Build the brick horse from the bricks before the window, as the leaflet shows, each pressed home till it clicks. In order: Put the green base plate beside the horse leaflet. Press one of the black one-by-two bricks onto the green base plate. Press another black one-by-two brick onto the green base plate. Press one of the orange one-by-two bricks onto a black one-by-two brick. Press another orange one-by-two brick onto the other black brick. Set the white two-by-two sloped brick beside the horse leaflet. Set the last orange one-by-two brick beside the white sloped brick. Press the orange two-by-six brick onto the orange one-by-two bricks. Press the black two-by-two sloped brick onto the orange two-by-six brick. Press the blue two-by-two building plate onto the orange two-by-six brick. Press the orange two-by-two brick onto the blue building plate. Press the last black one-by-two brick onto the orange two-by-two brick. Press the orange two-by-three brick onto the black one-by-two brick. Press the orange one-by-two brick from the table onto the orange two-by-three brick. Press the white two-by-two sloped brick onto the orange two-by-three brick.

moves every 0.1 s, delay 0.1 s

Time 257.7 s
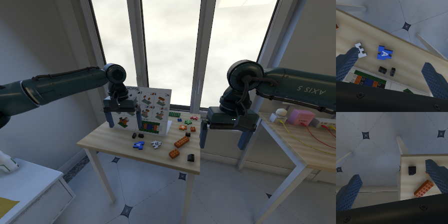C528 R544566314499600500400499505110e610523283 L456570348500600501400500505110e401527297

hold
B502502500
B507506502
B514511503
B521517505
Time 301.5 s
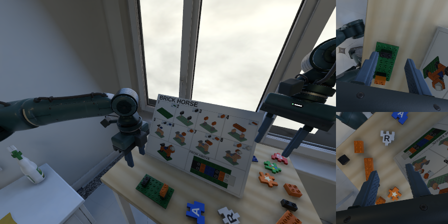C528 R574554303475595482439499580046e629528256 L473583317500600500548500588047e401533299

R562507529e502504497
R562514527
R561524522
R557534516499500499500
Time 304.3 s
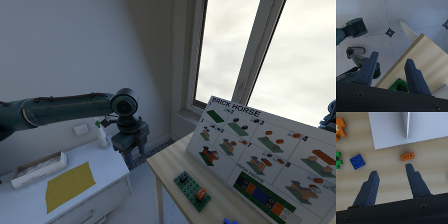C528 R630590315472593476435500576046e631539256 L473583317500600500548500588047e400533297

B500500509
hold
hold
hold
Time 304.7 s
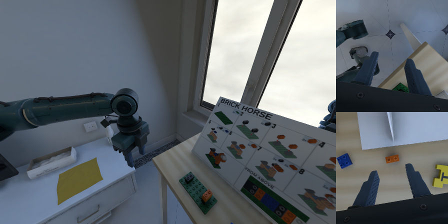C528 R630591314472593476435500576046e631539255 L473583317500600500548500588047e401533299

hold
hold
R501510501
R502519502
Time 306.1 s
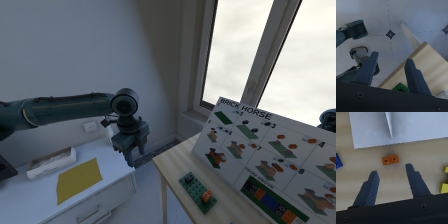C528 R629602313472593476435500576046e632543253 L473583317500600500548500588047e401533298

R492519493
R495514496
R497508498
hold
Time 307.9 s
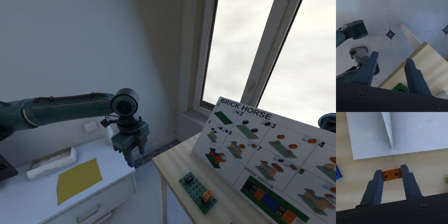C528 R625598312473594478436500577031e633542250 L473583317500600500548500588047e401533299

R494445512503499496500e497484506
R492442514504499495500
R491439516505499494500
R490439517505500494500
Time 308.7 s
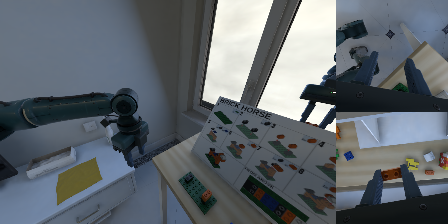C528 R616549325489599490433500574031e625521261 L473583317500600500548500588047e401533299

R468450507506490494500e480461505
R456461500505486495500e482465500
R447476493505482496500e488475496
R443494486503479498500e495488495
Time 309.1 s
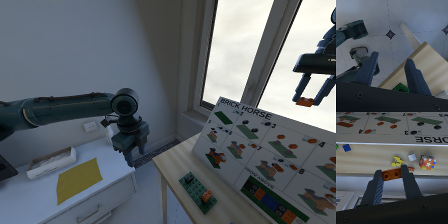C528 R596532325499600498418500557031e618507261 L473583317500600500548500588047e401533299

R442507481501477500500e498496498
R441514478499477501500e498498502
R441516478498478502500e495497506
R443521479493480503500e489496515
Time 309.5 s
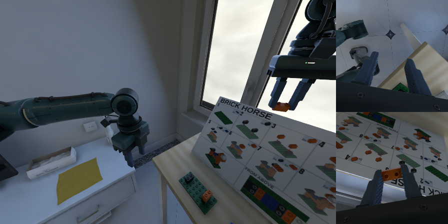C528 R574536317500600497405501531031e616505262 L473583317500600500548500588047e401533299

R446528483485481504500e481499527
R450536489482481503500e476503536
R455543495485480502500e475507537
R458548499490479501500e474510536
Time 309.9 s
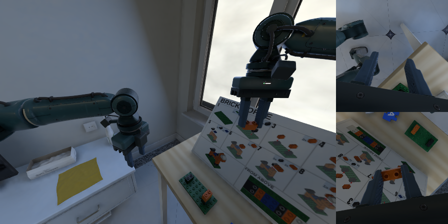C528 R553550312500597477400501503031e607505274 L473583317500600500548500588047e401533298

R460550501493478501500e471513536
R461549502495478500500e468515535
R462550502496478500500e465517534
R463550502496479499500e462520532
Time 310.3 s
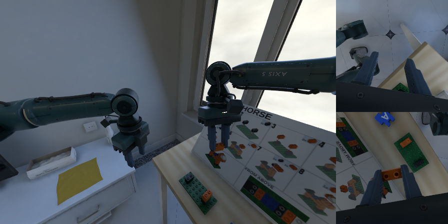C528 R537571313510595469404500470031e593511290 L473583317500600500548500588047e401533299

R465548502496480499500e462526530
R470545501497482499500e466527525
R477540500498485499500
R486532499499490500500
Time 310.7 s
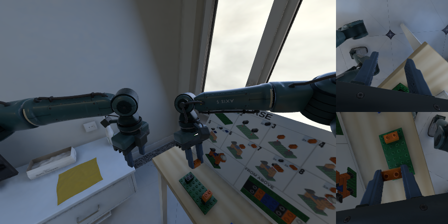C528 R524590314520593468415500447031e578522300 L473583317500600500548500588047e401533299

R494524499
R499515500
R500509500
R500505500
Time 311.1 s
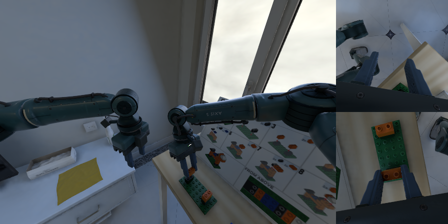C528 R522598313521593469418499443031e576526302 L473583317500600500548500588047e401533299

hold
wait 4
R500499500
hold
hold
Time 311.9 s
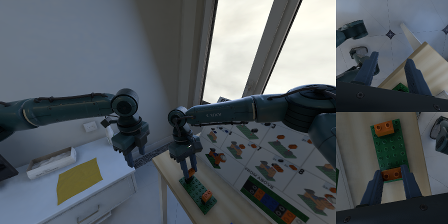C528 R522598313521593469418499443031e576526302 L473583317500600500548500588047e401533299

hold
R499504499
R499507499
R499508499
R500506499
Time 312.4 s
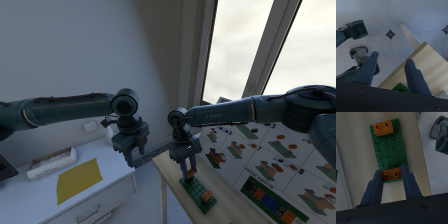C528 R522600313521593469418499443031e576527303 L473583317500600500548500588047e401533299

hold
hold
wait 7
R500501501
R500503501
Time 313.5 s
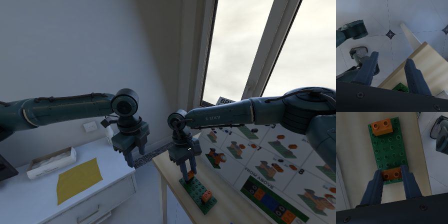C528 R522601313521593469417499444031e576528303 L473583317500600500548500588047e401533299

R500506500
R500510500
R500512500
R500511500
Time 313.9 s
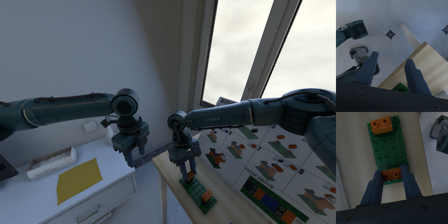C528 R522603313521593469417500443031e576529303 L473583317500600500548500588047e401533299

hold
R500506500
R500501500
R500500500
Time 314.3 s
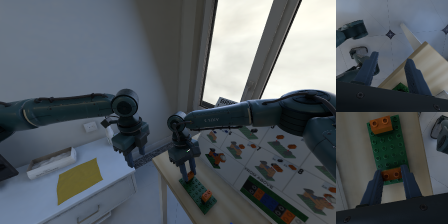C528 R522603313521593469418500443031e576529303 L473584317500600500548500588047e401533299

hold
hold
hold
R500500499500500500510 L490498501
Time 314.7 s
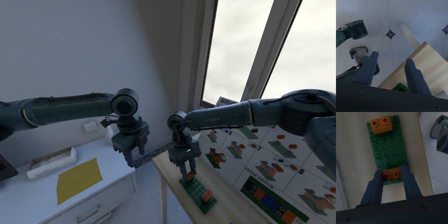C528 R522603313521593469417500443031e576529303 L473583317500600500548500588047e401533299

L479496502
L469494504
R500498500 L462493505
R500488500e500491498 L454491505
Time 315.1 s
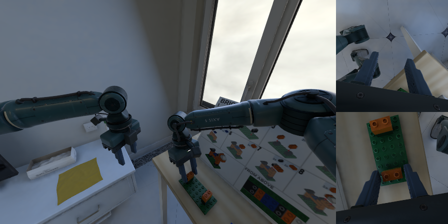C528 R522602313521593469417499444041e576529303 L459581319500600500548500588047e392534291

R500477500500501500505e501485496 L450491505
R503467499500507499500e507482493 L452491505
R506462496499515498500e512481491 L457492505
R511461493497525498500e520482488 L466493505
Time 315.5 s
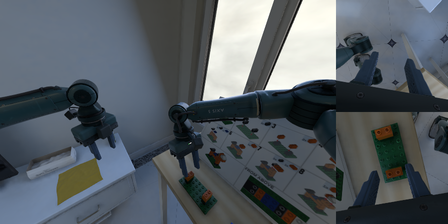C528 R524588312517592465410500456046e579522300 L440577321500600500548500588047e381536279

R514464491495533499500e527484485 L474494504
R516468492495536499500 L485497502
R517470493495537499500
R519469494494537500500
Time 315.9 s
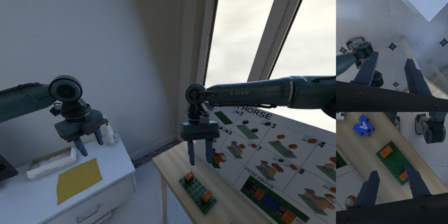C528 R530576309500590456400500501046e591516293 L434576322500600500548500588047e378536275

R521466497494537501500e537490472
R523461500494537502500e536490468
R526457502494537503500e536492465
R530455505495536504500e535495463
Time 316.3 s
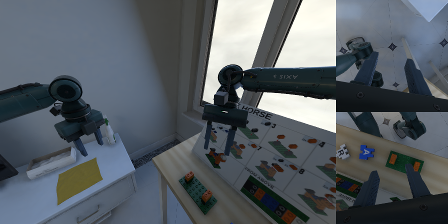C528 R541557308469584457419500558046e607512280 L435576322500600500548500588047e378536275

R535454509495536504500e532498462
R540457514496536504500e528502464
R545460518496537505500e525505465
R549468521497536505500e521507469
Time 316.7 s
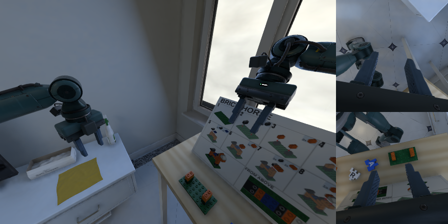C528 R559539314444579476460500592046e619513264 L435576322500600500548500588047e378536275

R554473525498536505500e518509472
R557481527499535504500e515510477
R559487529500534504500e513511479
R560494530501532504500e510511484
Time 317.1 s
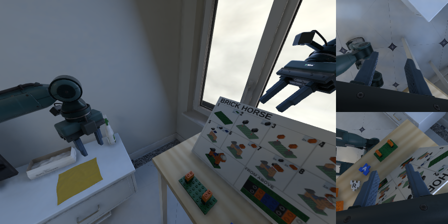C528 R580533324434575502504500600046e626517254 L435576322500600500548500588047e378536275

R560501529502530504500e509512488
R560510529502526504500e507512491
R557520527502521505500e505512496
R548535522503512505500
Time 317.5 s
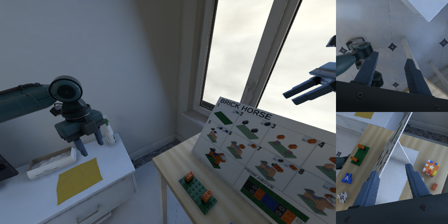C528 R605536335434570529541501591046e629522250 L435576322500600500548500588047e378536275

R537548516503503505500
R523558510503496505500
R512563506503493505500
R506565505502496504500e501519506
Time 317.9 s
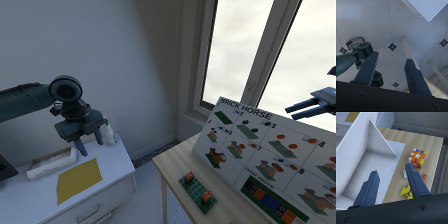C528 R616562340428562530539500592046e630530253 L435576322500600500548500588047e378536275

R503565506501502503500e502519502
R501559508501507502500e503520497
R500555510501510502500
R497547512501510501500
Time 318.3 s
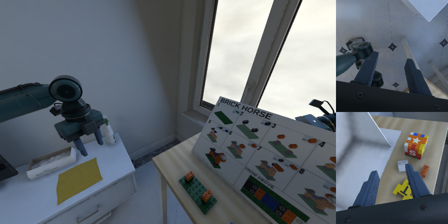C528 R617583343429559537546500589046e631538254 L435575322500600500548500588047e378536275

R493539511501509500500
R491528510501506500500
R491521508500504500500
R494511505
